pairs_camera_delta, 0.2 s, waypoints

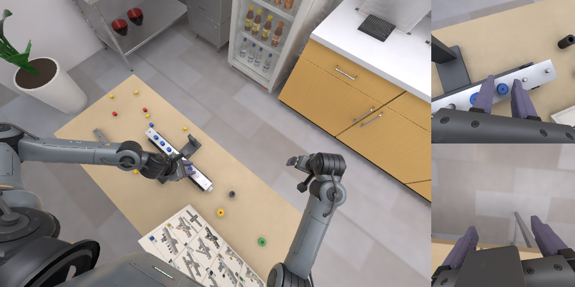R 351 101 736, 9 18 98, 90 41 -16, 94. L -108 107 768, 47 17 87, 31 89 -34, 31. Base. Head 26 69. Camera 1686, 0 -36 -93

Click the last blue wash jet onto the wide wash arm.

R: position x=+0 y=+1 z=+1 | L: position x=+0 y=-3 z=-7 rotation rx=+0.1 ry=+0.0 rz=-0.3 | base forward=+0 left=+0 turn_left=+0.0
